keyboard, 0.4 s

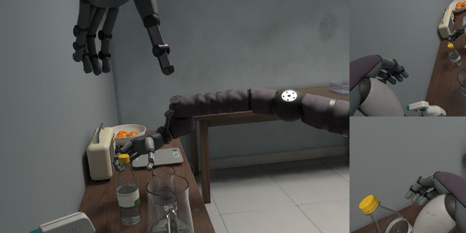R -155 399 871, -27 43 -86, -95 0 30, 93, tips 15 -12 140, 21 95 141, 4 96 141, -12 96 136, -28 98 121. L -65 46 448, 0 100 0, 78 0 -62, 114, tips 15 24 137, 21 -109 141, 4 -109 141, -13 -110 136, -28 -111 118. Camera 1358, -2 27 96, 100 6 0

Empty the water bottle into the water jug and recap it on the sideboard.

R> a9 f34 s28 q1 x23 thumb 0 17 2 index 0 -7 0 middle 0 -3 0
